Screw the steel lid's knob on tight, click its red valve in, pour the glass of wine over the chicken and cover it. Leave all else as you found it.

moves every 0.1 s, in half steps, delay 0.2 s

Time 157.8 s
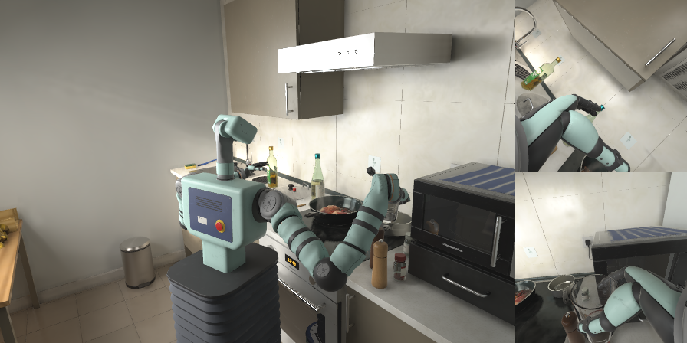C516 R605618520492564576599500510057t514504605i517574607m503573605e539646464 L502622693596484477478507403081t513510603i518411604m503411605e404676652

R541558431499536501500e483548520
R544562436499536501500e489548525
R548566443499536499500
R551568452499536499500
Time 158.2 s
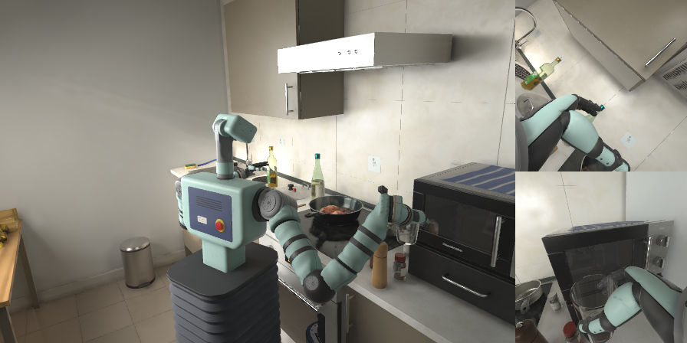C516 R615630503512564576599500484057t514504605i517574607m503573605e535656468 L502622693596484477478507403081t513510603i518411604m503411605e404675652

R552570459500534500500
R549568464500532500500
R542558472499528501500e514538542
R534544480499522501500
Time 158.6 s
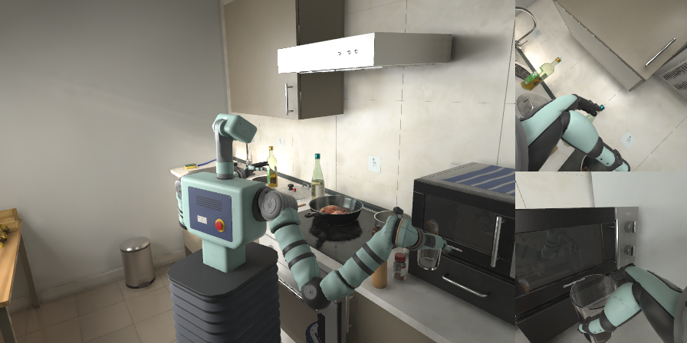C516 R627646491532564570591500459057t514504605i517574607m503573605e535666476 L502622693596484477478507403081t513510603i518411604m503411605e404675652

R524530487499516499500
R514518494499510499500
R506508500
R500500503
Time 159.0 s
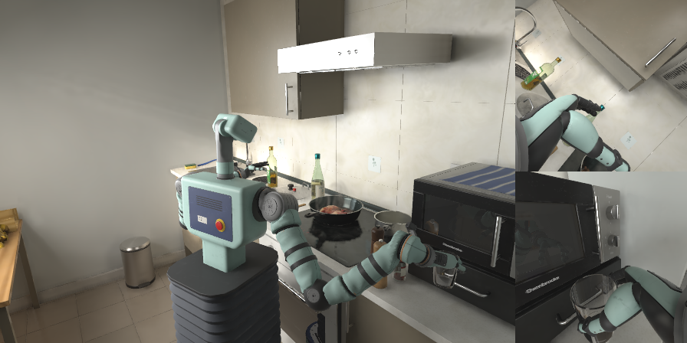C516 R635655486542564564584500446057t514504605i517574607m503573605e537670481 L502622693596484477478507403081t513510603i518411604m503411605e404675652

hold
hold
hold
hold
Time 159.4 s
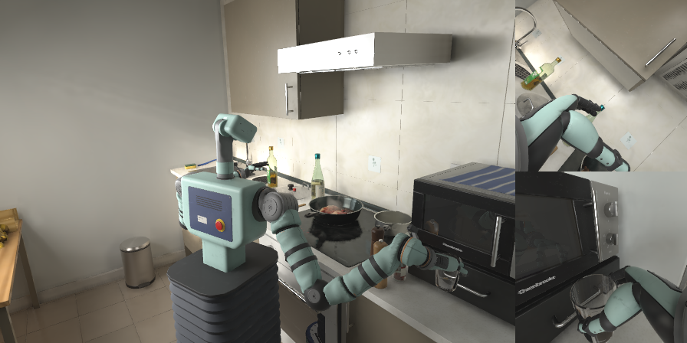C516 R635656486542564564583500445057t514504605i517574607m503573605e537671482 L502622693596484477478507403081t513510603i518411604m503411605e404675652

hold
R497494503
R496494504
R496494504
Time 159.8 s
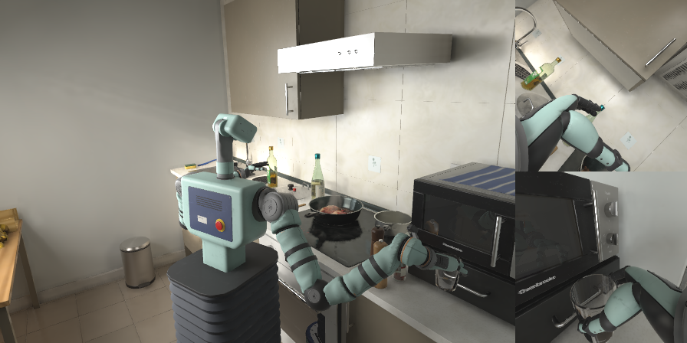C516 R635656487542564564583500445057t514504605i517574607m503573605e537671482 L502622693596484477478507403081t513510603i518411604m503411605e404675652

R496494501
hold
hold
hold
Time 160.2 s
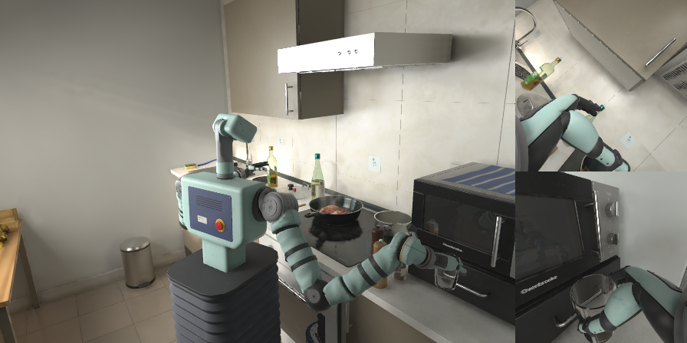C516 R635656487542564564583500445057t514504605i517574607m503573605e537671482 L502622693596484477478507403081t513510603i518411604m503411605e404675652

hold
hold
hold
hold
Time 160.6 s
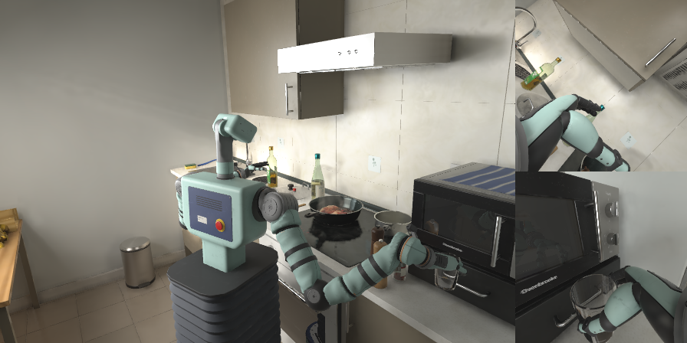C516 R635656487542564564583500445057t514504605i517574607m503573605e537671482 L502622693596484477478507403081t513510603i518411604m503411605e404675652

hold
hold
hold
hold
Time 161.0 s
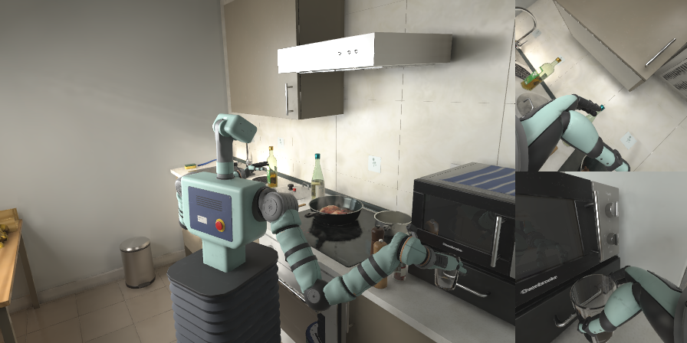C516 R635656487542564564584500445057t514504605i517574607m503573605e537671482 L502622693596484477478507403081t513510603i518411604m503411605e404675652

hold
hold
hold
hold
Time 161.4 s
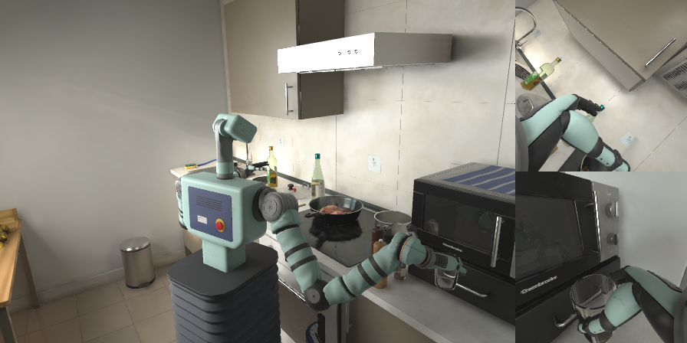C516 R635656487542564564584500445057t514504605i517574607m503573605e537671482 L502622693596484477478507403081t513510603i518411604m503411605e404675652

R497514500
R497536500
R497550500
R497558500e487528530
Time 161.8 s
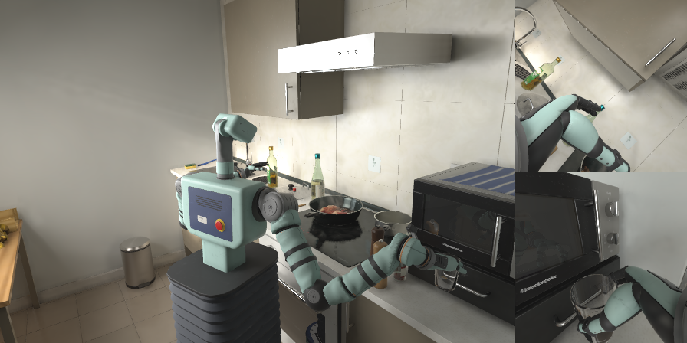C516 R635659487542564564584500445057t514504605i517574607m503573605e536673483 L502622693596484477478507403081t513510603i518411604m503411605e404675652

R496560499e487528530
R497556500e489522525
R497546500
R497536497
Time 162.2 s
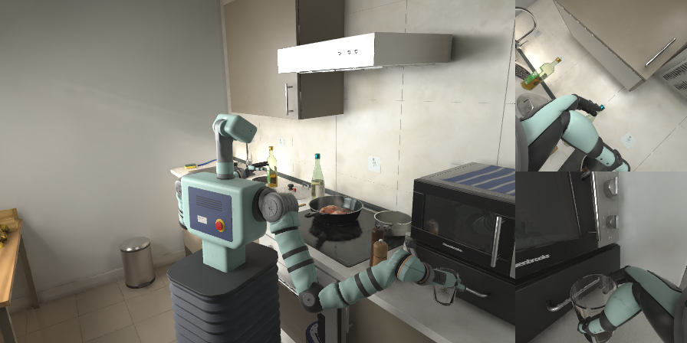C516 R635672487542564564584500445057t514504605i517574607m503573605e533679490 L502622693596484477478507403081t513510603i518411604m503411605e404675652

R496522499
R497510500
R497504500
hold
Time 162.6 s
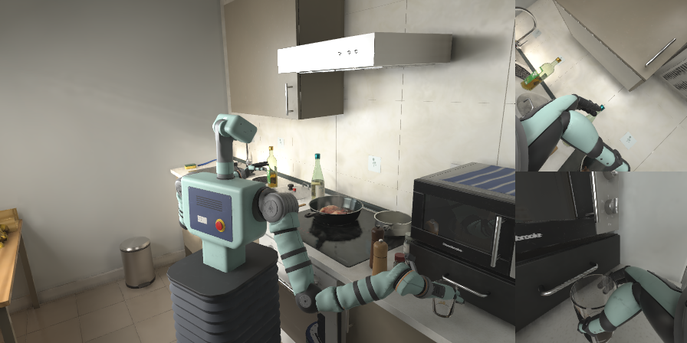C516 R635680487542564564584500445057t514504605i517574607m503573605e531680492 L502622693596484477478507403081t513510603i518411604m503411605e404675652

hold
hold
hold
hold
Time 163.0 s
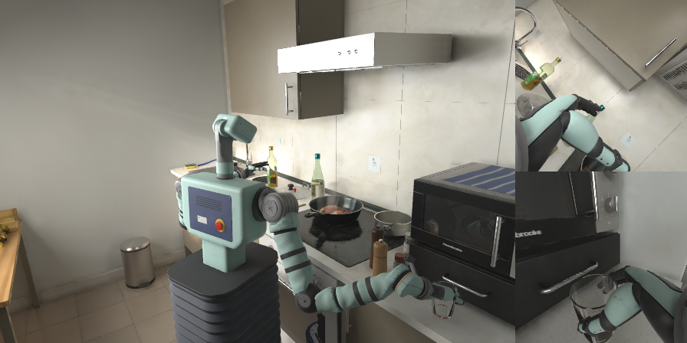C516 R635681487542564564583500445057t514504605i517574607m503573605e531681492 L502622694596484477478507403081t513510603i518411604m503411605e404675652

hold
hold
hold
hold
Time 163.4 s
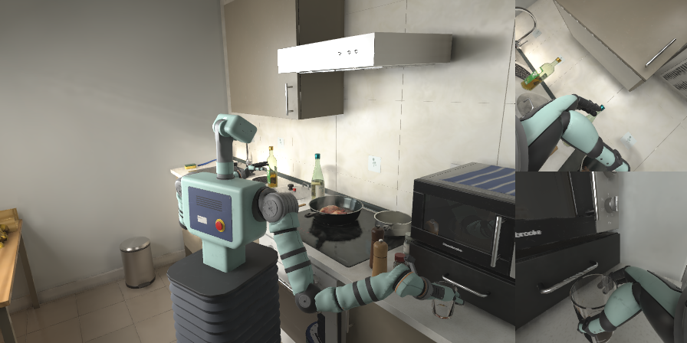C516 R635681487542564564583500445057t514504605i517574607m503573605e531681492 L502622694596484477478507403081t513510603i518411604m503411605e404675652

R499498499t500517499i499493500m501492499
Rt500503500i500499500m500498500
Rt500499500i500501500m500501500
Rt500499500i500502500m499501500
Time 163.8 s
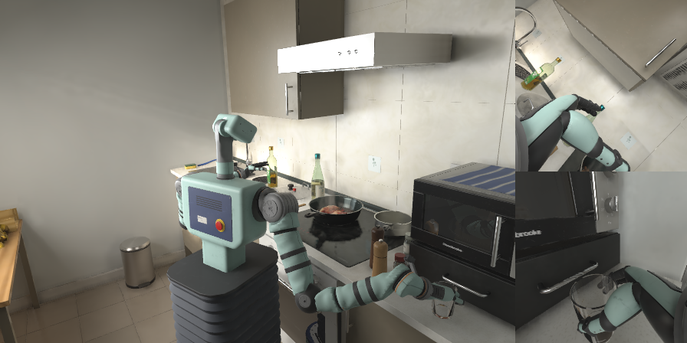C516 R635681487542564564584500445058t514503605i517574607m503573605e531681492 L502622694596484477478507403081t513510603i518411604m503411605e404675652

Rt500499500m500502500
Rt500498500i500503500m500503500
Rt499493500i500508499m500510500
Rt499489499i500510499m500514500
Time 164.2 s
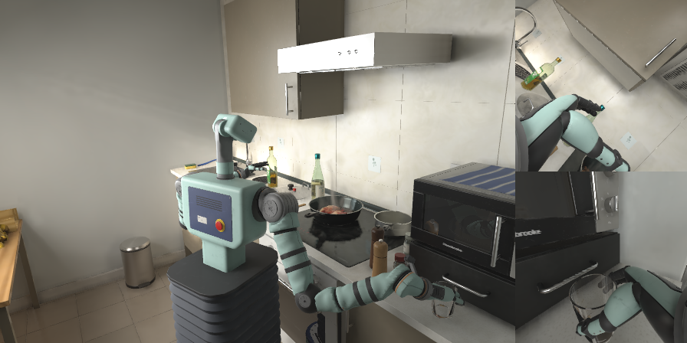C516 R635681487542564564583500445063t514501605i517576607m503575605e531681492 L502622694596484477478507403081t513510603i518411604m503411605e404675652

Ri500508498
Ri500505499
hold
hold
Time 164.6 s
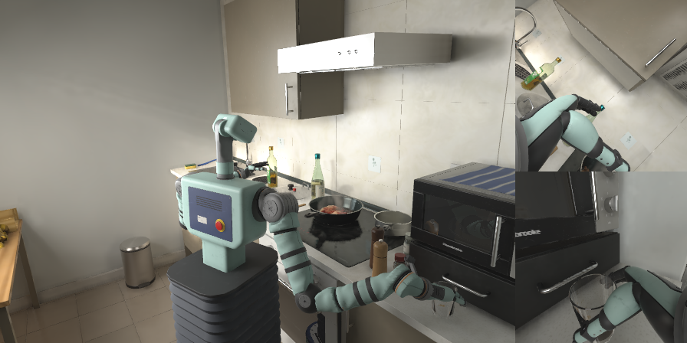C516 R635681487542564564583500445081t513491604i517585605m503589605e531681492 L502622693596484477478507403081t513510603i518411604m503411605e404675652

hold
Ri500501500
hold
hold
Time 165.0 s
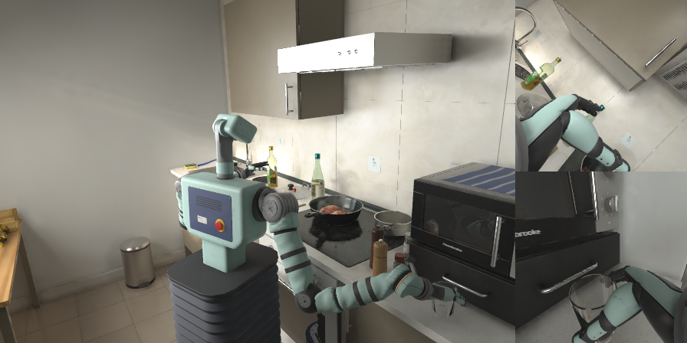C516 R635681487542564564583500445081t513490603i518589604m503589605e531681492 L502622693596484477478507403081t513510603i518411604m503411605e404675652

hold
hold
hold
hold
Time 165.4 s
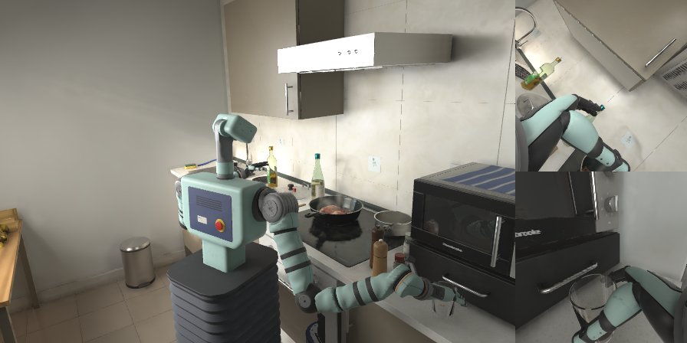C516 R635681487542564564583500445081t513490603i518589604m503589605e531681492 L502622693596484477478507403081t513510603i518411604m503411605e404675652

hold
R499498501
hold
hold
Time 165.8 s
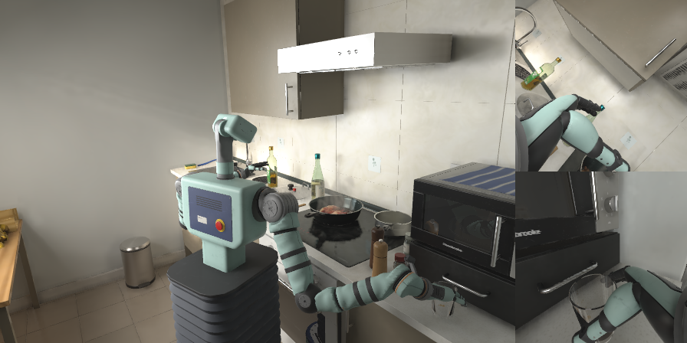C516 R635681487542564564583500445081t513490603i518588604m503589605e531681492 L502622693596484477478507403081t513510603i518411604m503411605e404675652

R499496499
R499494499
R494490494
R486482483
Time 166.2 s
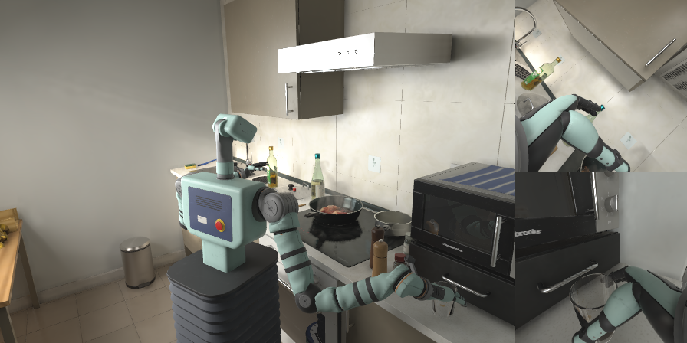C516 R635681487542564564583500445081t513490603i518588604m503589605e531680492 L502622694596484477478507403081t513510603i518411604m503411605e404675652

R477474469
R470464456501500501500
R466452449e484478462
R464440448500498500500
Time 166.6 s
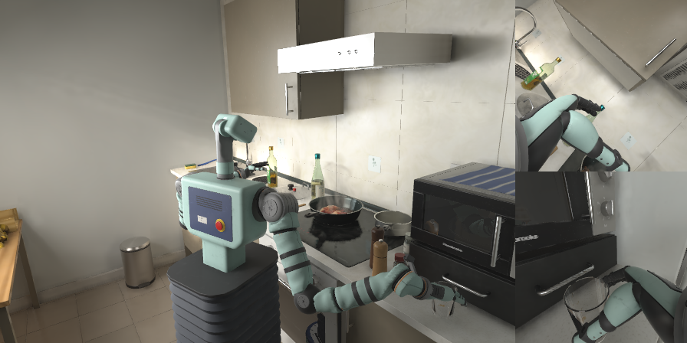C516 R632677482542564564583500445081t513490603i518588604m503589605e529678486 L502622694596484477478507403081t513510603i518411604m503411605e404675652

R467428451497496500500
R472418458496494501500
R476414465496492504500e497442443
R477412469497492503500e503440449
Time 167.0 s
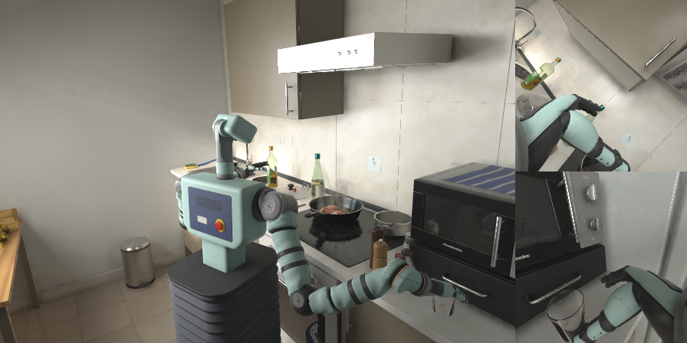C516 R625663471540565564584500446081t513490603i518588604m503590605e526669475 L502622693596484477478507403081t513510603i518411604m503411605e404675652

R479418470496492501500e500442455
R482432476496494501500e500448463
R486446483499496501500e500460475
R490460487499496501500
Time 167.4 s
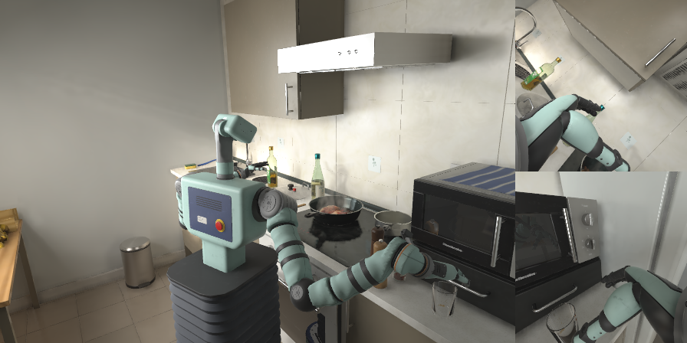C516 R620646463535568564587500452081t513490603i518588604m503590605e526656465 L502622693596484477478507403081t513510603i518411604m503411605e404676652

R493472493
R496484496
hold
R499498501
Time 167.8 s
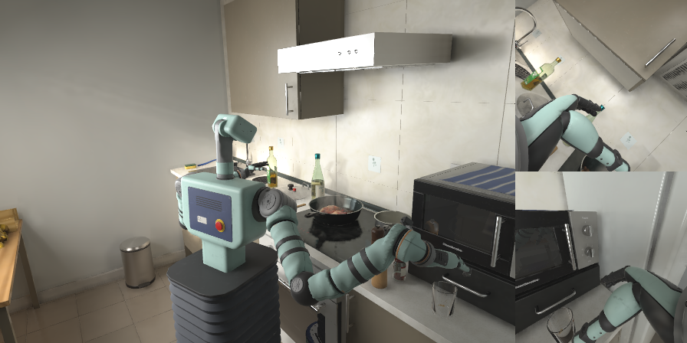C516 R618638461533569564589501454081t513490603i518588604m503590605e526651462 L502622693596484477478507403081t513510603i518411604m503411605e404675652

hold
hold
hold
hold
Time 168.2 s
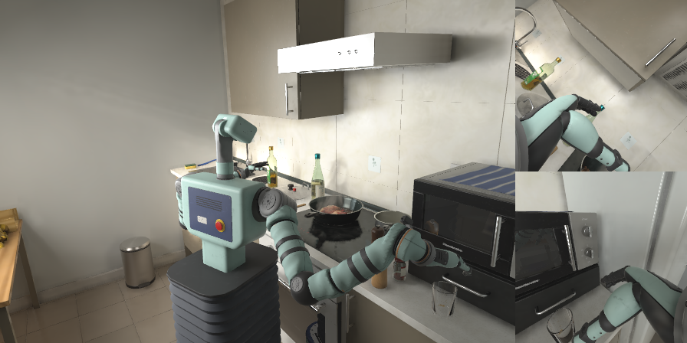C516 R618638461533569564589501453081t513490603i518588604m503590605e526651462 L502622693596484477478507403081t513510603i518411604m503411605e404675652

R499498499
hold
hold
hold
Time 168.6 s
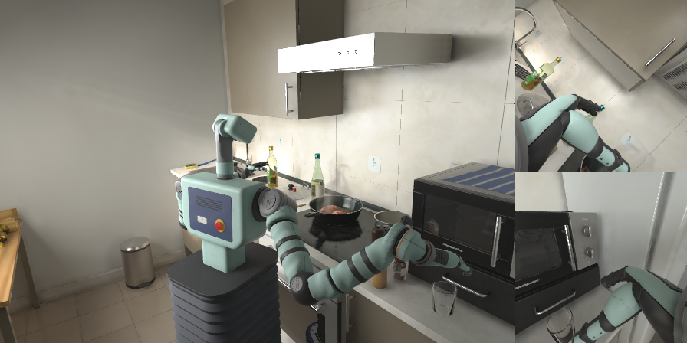C516 R618639460533569564589501453081t513490603i518588604m503590605e526651462 L502622693596484477478507403081t513510603i518411604m503411605e404675652

hold
hold
hold
hold
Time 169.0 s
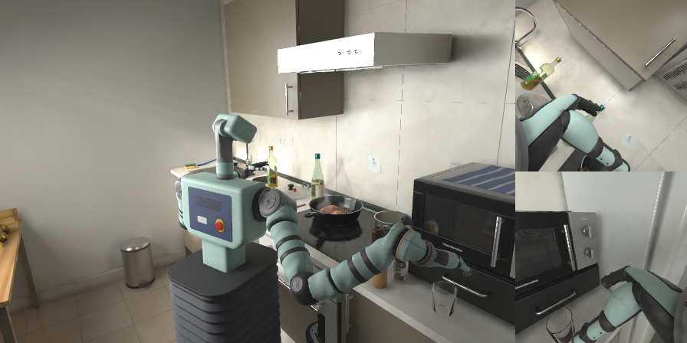C516 R618639461533569564589501453081t513490603i518588604m503590605e526651462 L502622693596484477478507403081t513510603i518411604m503411605e404675652

hold
hold
hold
B500503493
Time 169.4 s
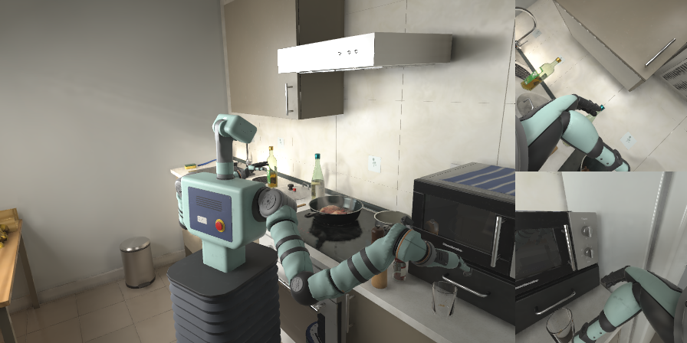C516 R618639461533569564589501453081t513490603i518588604m503590605e526651462 L502622693596484477478507403081t513510603i518411604m503411605e404675652

B501510481
L494498503 B502516468
B502522457
R493492507 B503527446
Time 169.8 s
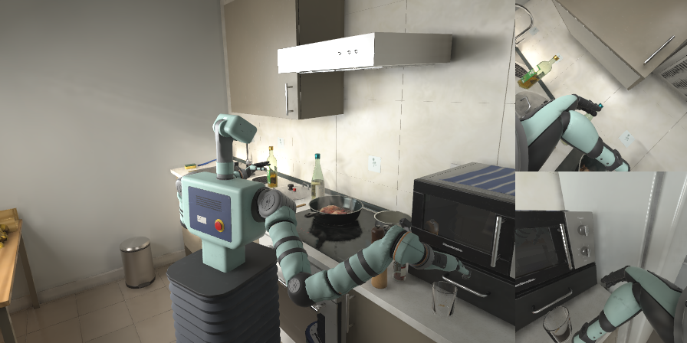C516 R613639456535569563587501450081t513490603i518588604m503590605e517651461 L506621693595484473474507404081t513510603i518411604m503411605e406675658

B504531438
B504534432
B504536428
B505536427
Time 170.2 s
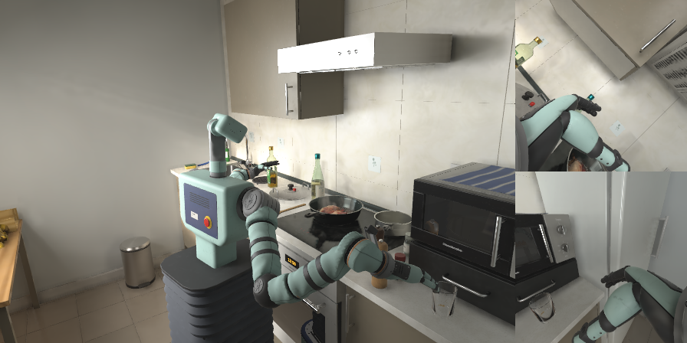C516 R582638441546569555577501436081t513490603i518588604m503590605e488651463 L519621693589483457458507410081t513510603i518411604m503411605e416675677

B505536428
B504534432
B503531438
B503527447
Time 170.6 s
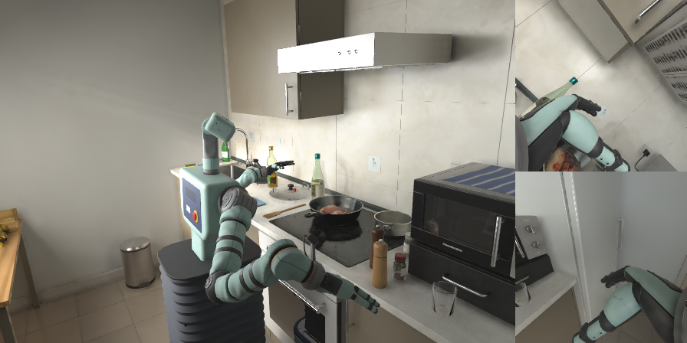C516 R542638430557569544560501420081t513490603i518588604m503590605e456651471 L536621690577483438438507422081t513510603i518411604m503411605e432675696

B502521458
B501515469
B501509482
hold
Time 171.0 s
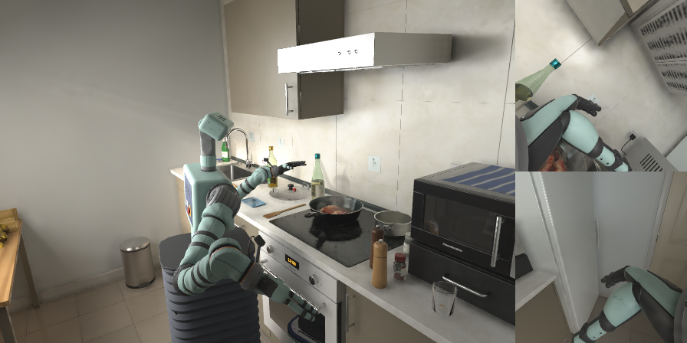C516 R513638428563569534547500412081t513490603i518588604m503590605e437651480 L547622686567483427427507432081t513510603i518411604m503411605e444675706

hold
hold
hold
hold
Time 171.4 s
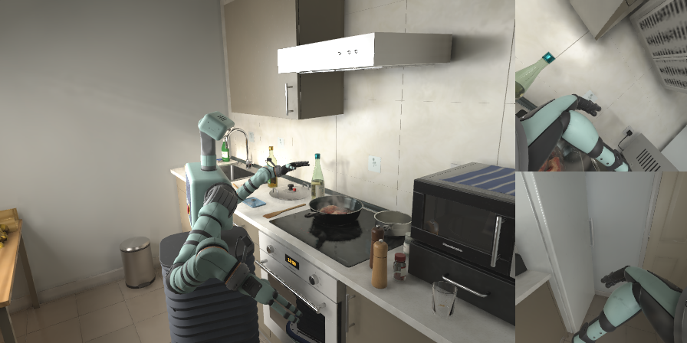C516 R510639427564569533546501411081t513490603i518588604m503590605e435651481 L549622684565484426426507433081t513510603i518411604m503411605e445675706

hold
hold
hold
hold
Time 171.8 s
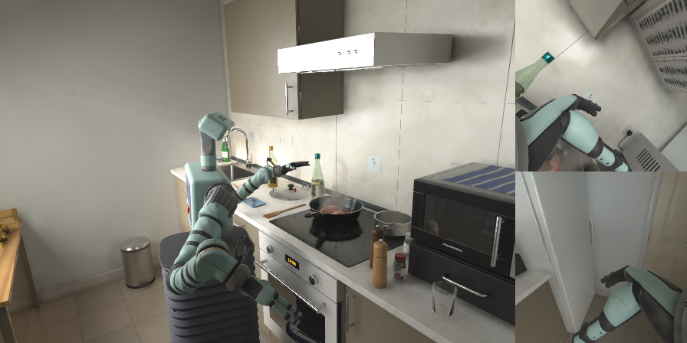C516 R510638427564569533546501411081t513490603i518588604m503590605e435651481 L549622684565484426426507433081t513510603i518411604m503411605e445675706

hold
hold
hold
hold
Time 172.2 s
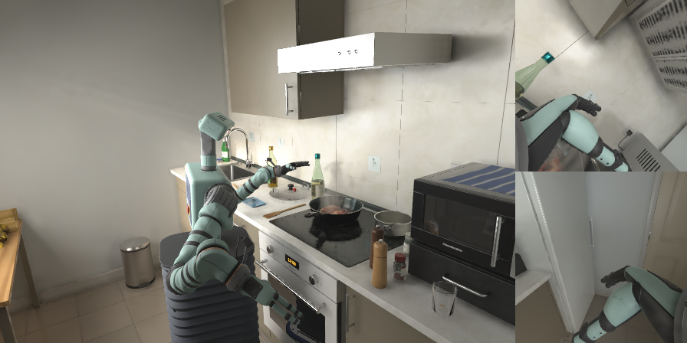C516 R510639427564569533546501411081t513490603i518588604m503590605e435651481 L549622684565484426426507433081t513510603i518411604m503411605e445675706

hold
hold
hold
hold
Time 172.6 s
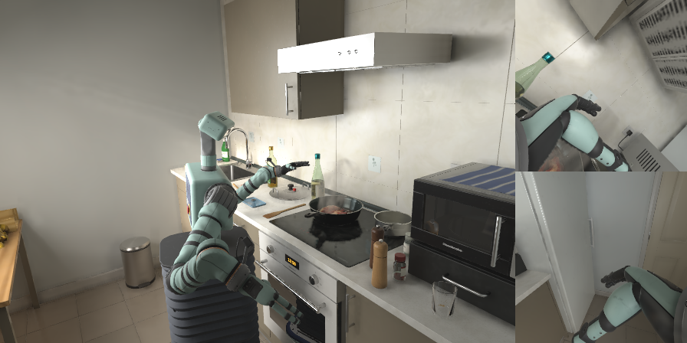C516 R510639427564569533546501411081t513490603i518588604m503590605e435651481 L549622684565484426426507433081t513510603i518411604m503411605e445675706

hold
hold
hold
hold
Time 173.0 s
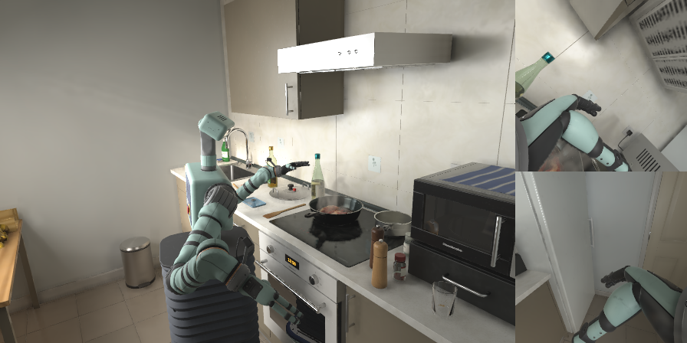C516 R510639427564569533546501411081t513490603i518588604m503590605e435651481 L549622684565484426426507433081t513510603i518411604m503411605e445675706

hold
hold
hold
L499498504
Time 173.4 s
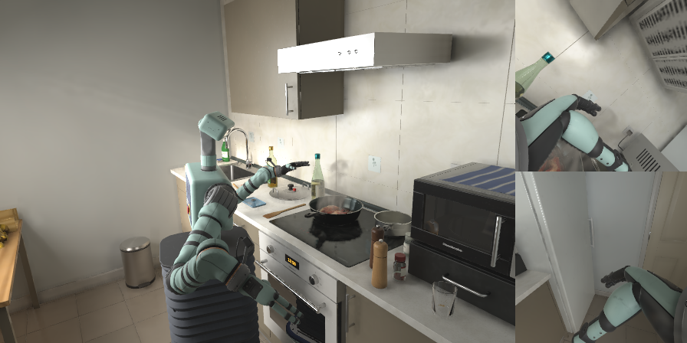C516 R510639427564569533546501411081t513490603i518588604m503590605e435651481 L549622684565484426426507433081t513510603i518411604m503411605e445675706

L494502520501498504500t500494501i500506501m500506500
L487508538503494508500t500489501i500511501m500512500
L482514555506492511500t500489501i500513501m500512500
L479516569507490513500t500495500i500504500m500505500
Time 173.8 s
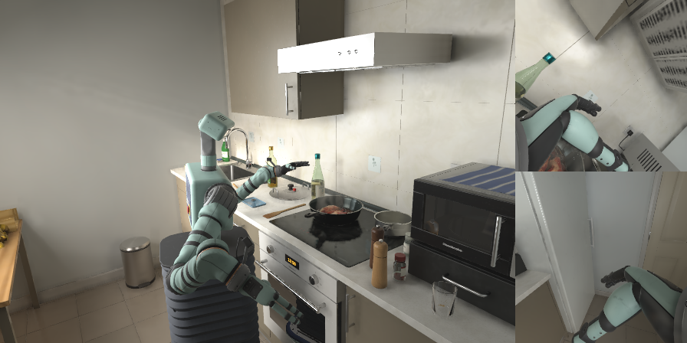C516 R510639427564569533546501411081t513490603i518588604m503590605e435651481 L548622687567486427427506432080t513507604i518415605m503414605e442674709

L476518581507486516500t500496500i500504500m500505500
L473520589509486520500t500496500i500502500m500502500
L472522591509486520500t500483500i500511500m500506500
L473522589510486518500t500498500i500501500m500501500
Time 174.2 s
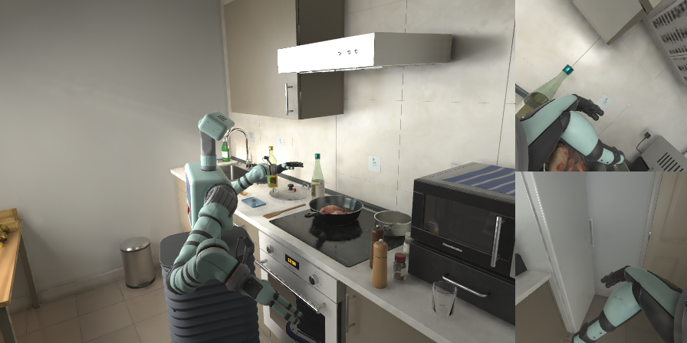C516 R510639427564569533546501411081t513490603i518588604m503590605e435651481 L543627703574497432433502426062t513498605i518424606m503424605e431666718

L475522591510486518500t500502500
L476522589509484520500
L479524589509484520500
L480524591509484520500
